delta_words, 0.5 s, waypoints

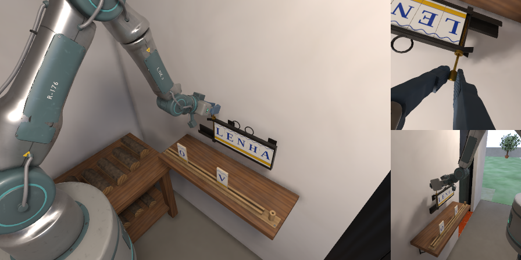R 36 519 771, 57 54 63, -74 -1 67, 15. Camera 840, -5 64 77, 100 7 0

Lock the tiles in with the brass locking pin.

R down 8 tipaway 0 close 7
